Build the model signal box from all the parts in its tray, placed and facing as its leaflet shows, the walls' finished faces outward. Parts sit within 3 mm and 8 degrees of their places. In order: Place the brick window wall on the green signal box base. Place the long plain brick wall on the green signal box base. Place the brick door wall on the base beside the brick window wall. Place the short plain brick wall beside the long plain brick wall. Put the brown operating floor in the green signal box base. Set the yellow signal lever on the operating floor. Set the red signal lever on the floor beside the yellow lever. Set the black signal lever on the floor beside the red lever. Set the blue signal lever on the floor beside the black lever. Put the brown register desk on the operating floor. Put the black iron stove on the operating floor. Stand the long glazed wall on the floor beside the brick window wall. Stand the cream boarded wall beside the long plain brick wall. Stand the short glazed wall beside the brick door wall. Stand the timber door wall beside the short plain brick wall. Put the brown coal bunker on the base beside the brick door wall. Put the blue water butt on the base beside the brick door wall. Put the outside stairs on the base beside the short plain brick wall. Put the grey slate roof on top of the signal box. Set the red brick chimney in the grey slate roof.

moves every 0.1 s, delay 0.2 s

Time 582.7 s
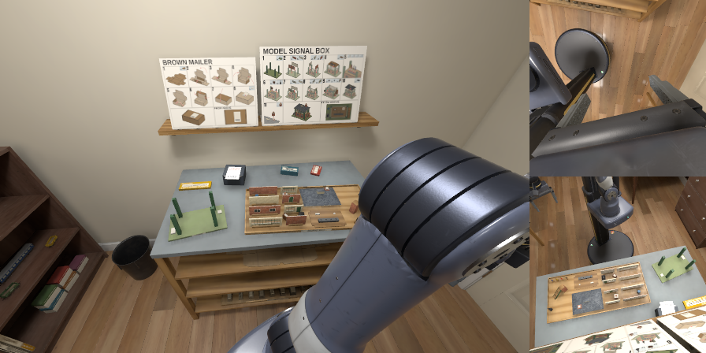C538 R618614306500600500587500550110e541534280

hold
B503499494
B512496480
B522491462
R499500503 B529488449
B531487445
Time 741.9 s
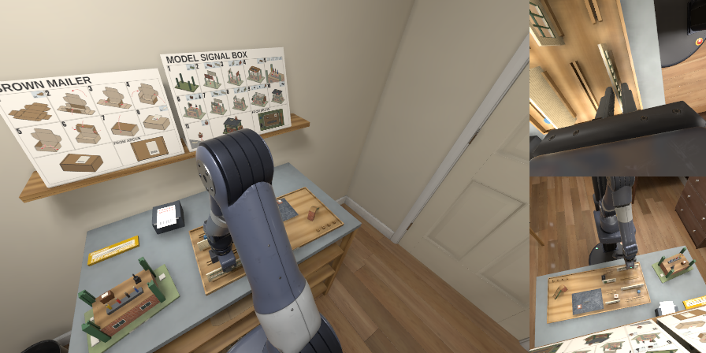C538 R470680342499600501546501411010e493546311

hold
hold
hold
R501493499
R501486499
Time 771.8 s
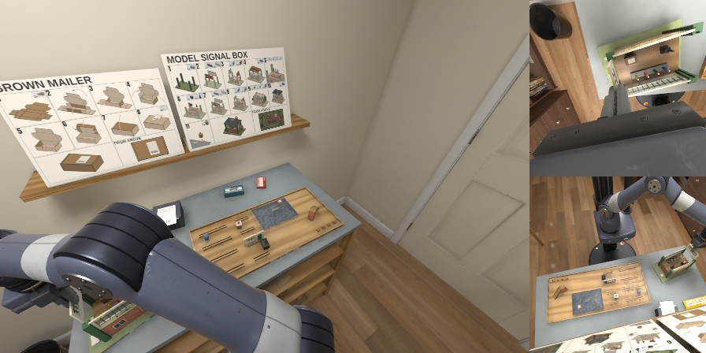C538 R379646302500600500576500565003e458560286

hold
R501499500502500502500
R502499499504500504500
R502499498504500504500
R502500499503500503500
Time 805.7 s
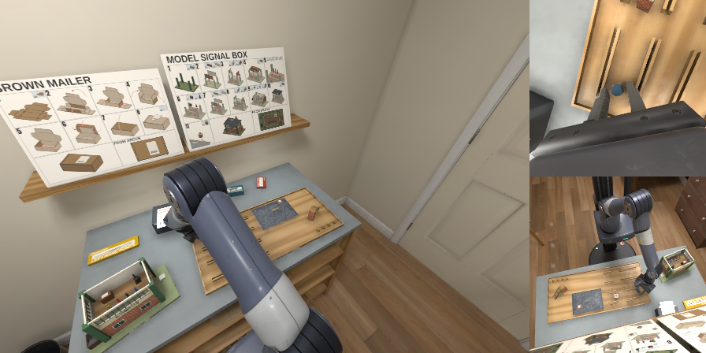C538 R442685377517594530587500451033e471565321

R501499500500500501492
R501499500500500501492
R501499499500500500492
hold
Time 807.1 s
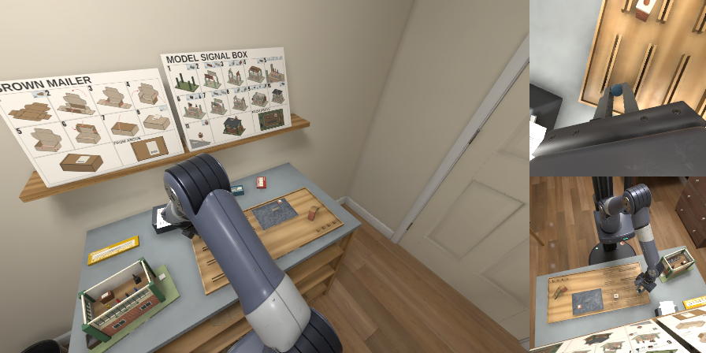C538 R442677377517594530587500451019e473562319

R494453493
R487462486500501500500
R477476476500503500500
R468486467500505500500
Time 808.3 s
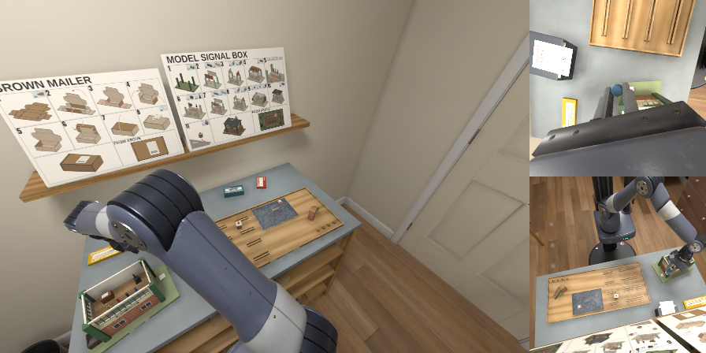C538 R408650344521594527578500438019e466556298

R461495461500506500500
R462495462500506500500
R462495461500506501500
R462495461500505501500
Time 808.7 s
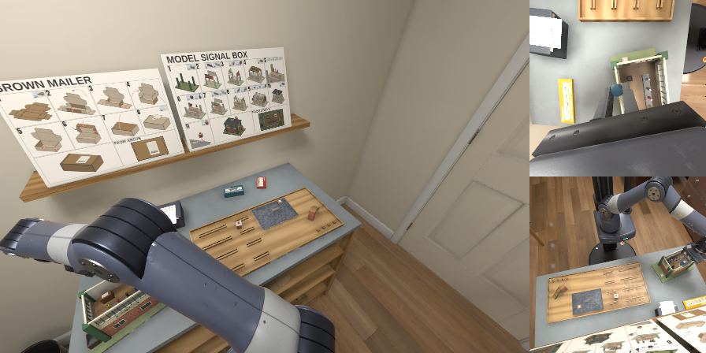C538 R391648327524594525572500431019e456564292

R464497463500505500500
R467501466500505500500
R475513474
R484526483
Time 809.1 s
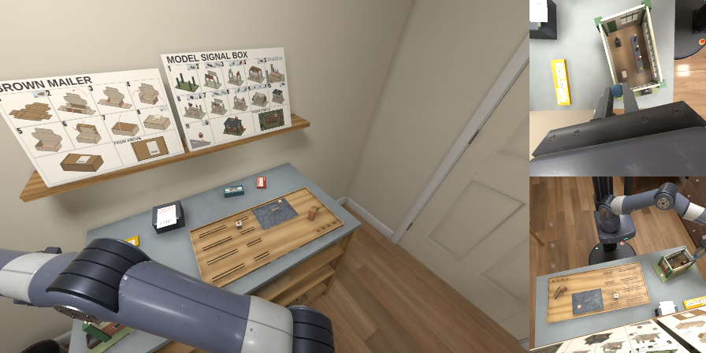C538 R374647311526594523566500425019e444579285

R492540492
R498550497
R501553500
R501547500
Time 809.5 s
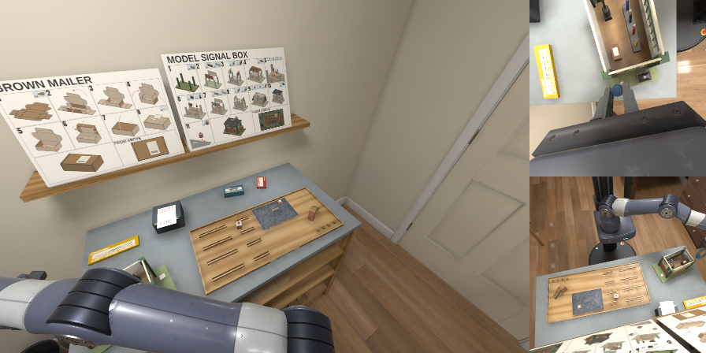C538 R368660304526594522565500424019e436595282

R502535500
R502521500
R501510500
R501503500
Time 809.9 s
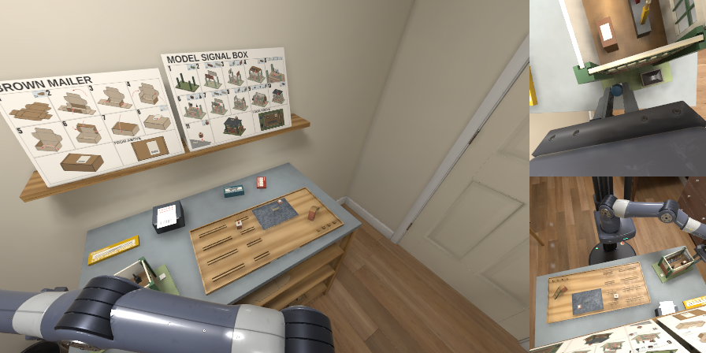C538 R368678304526594522565500424019e434602282

R501500500
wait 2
R502500500
R503502501500500499500
R504503502
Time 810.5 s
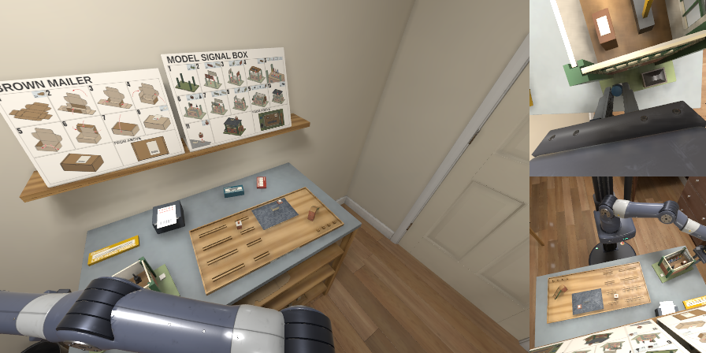C538 R368680304526594522565500424019e434603282

R503503501
R502502500
R501503500
R501503500
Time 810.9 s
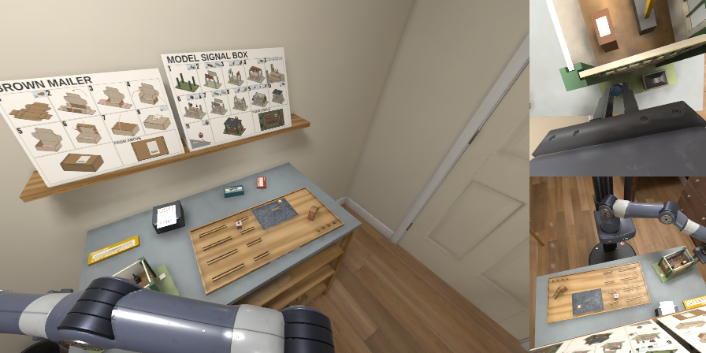C538 R368682305527594522565499424019e434604282

R502504500
R502502500
R502501500
hold
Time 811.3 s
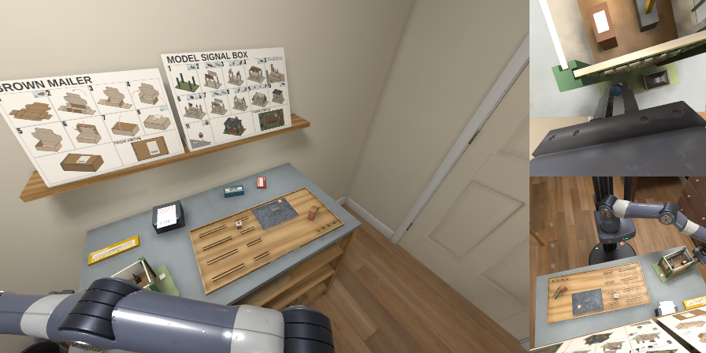C538 R368683305527594522565499424019e434605282

hold
R502501500500500500511
hold
hold
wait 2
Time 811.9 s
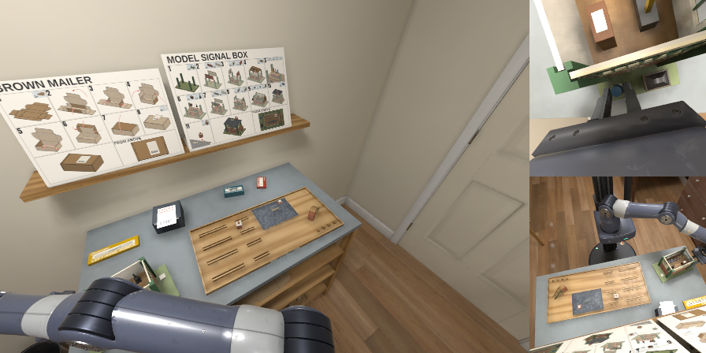C538 R369684305527594522565499424029e434605282

hold
R501491500
R501483500
R501474500
R501468500
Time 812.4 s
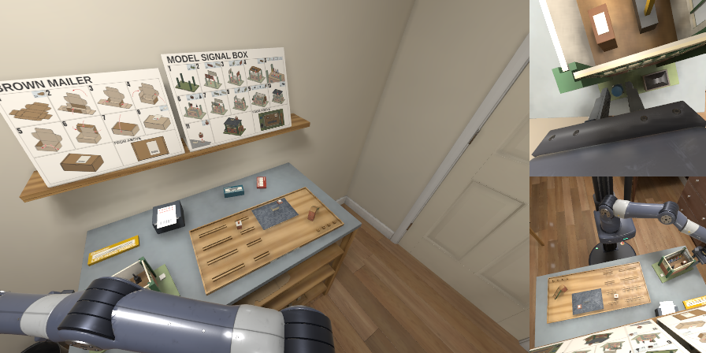C538 R368682305527594522565500424030e434604282

R501457500
R504449501
R511448505
R520451511500500500509
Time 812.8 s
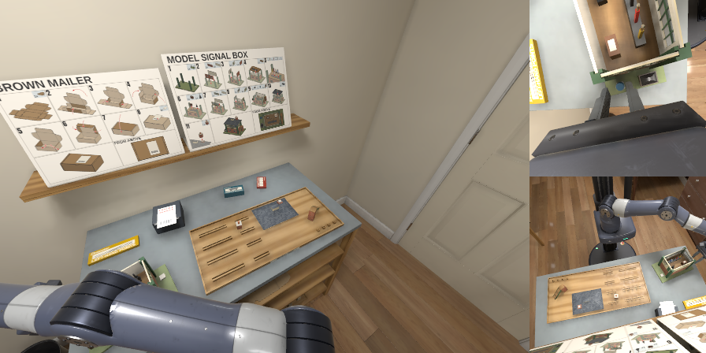C538 R368666305526594522565500424030e436597282

R531462517499499500500
R541476521498499501500
R546490524497499502500
R548499525496498503500
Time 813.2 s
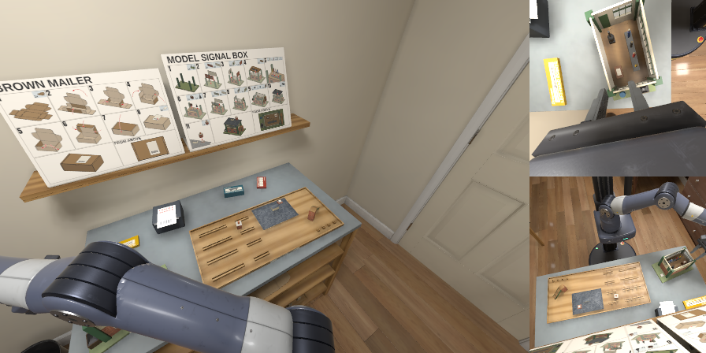C538 R378648310526594522566499425039e444579284

R549504526495498503500
R550505526495498502500
R550506526496498502500
R549506525496498503500
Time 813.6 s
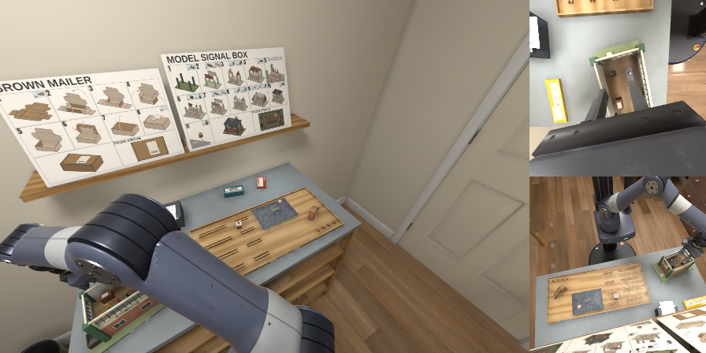C538 R399649321521596516568498427039e459560289

R549505526495498503500
R549505526495498503500
R549505526496498503500
R549505526496498503500
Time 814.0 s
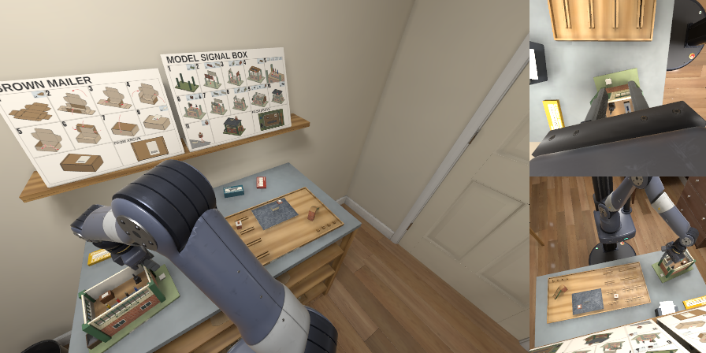C538 R420651333516598510570496429039e473550295

R549505526495498503500
R548506526495498503500
R548506526495498504500
R549505526495497504500
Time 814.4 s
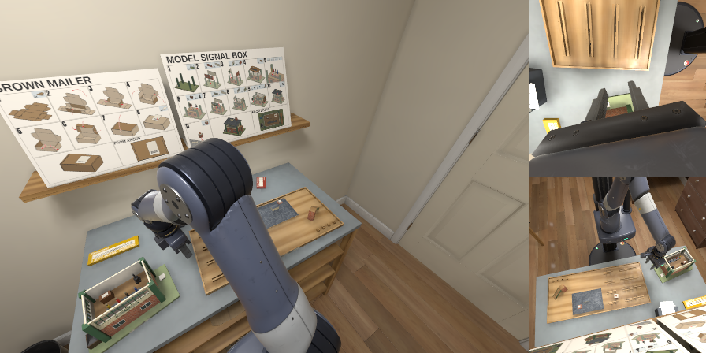C538 R440654344511599504573495432039e485544300

R548505525496497503500
R548505525496498503500
R549506526495498504500
R549506526495498504500
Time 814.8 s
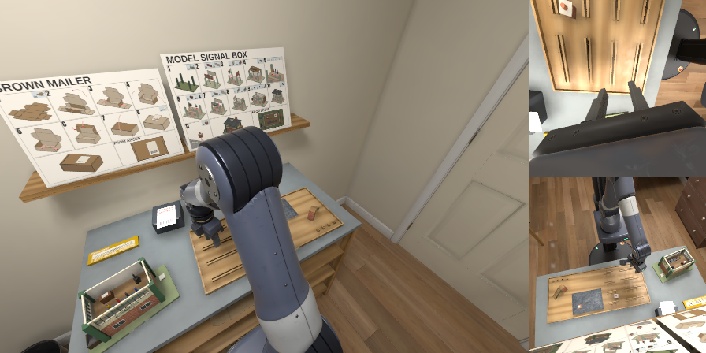C538 R461657355505600497576494435039e495542305

R548506526496497503500
R547505525496497503500
R547506525496498504500
R548506526496498504500
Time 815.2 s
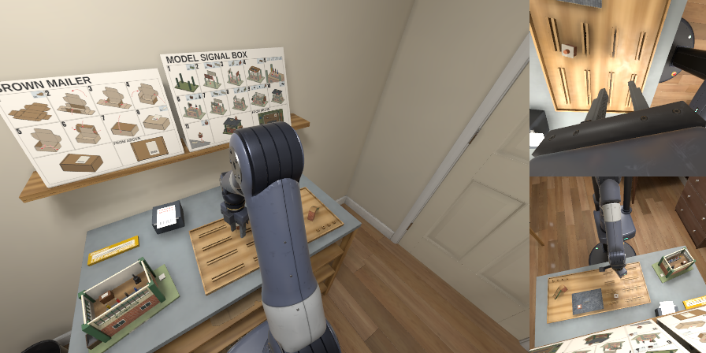C538 R482659366499600490578495438039e504543313

R548506526496497503500
R547505525496498503500
R548505526496498504500
R548506526496498504500
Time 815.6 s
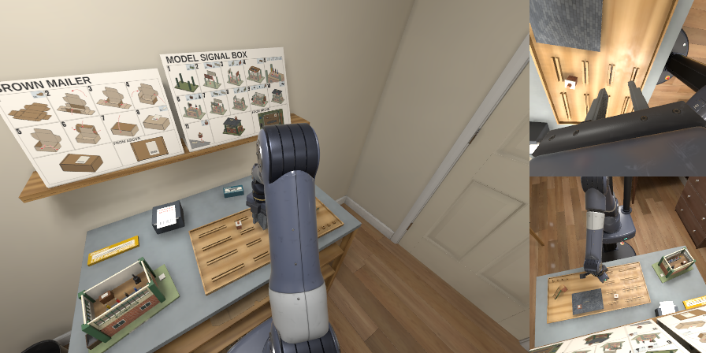C538 R503662377493598484581496441039e513547323

R547506526496498503500
R548506526496498503500
R548505526497498503500
R548505526497498503500
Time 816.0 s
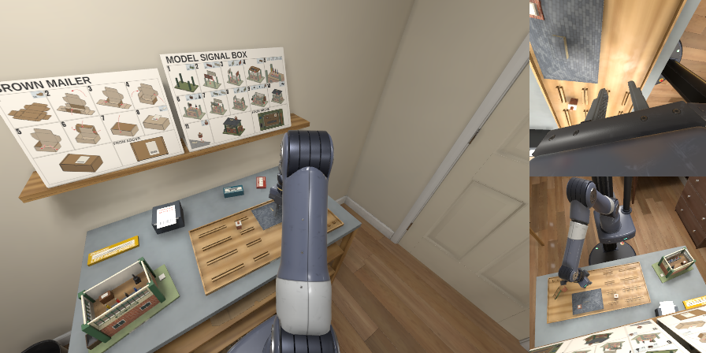C538 R524665388488597477583497444039e524555333

R547506526497498503500
R547506526498498502500
R546506525498499502500
R542505523498499502500
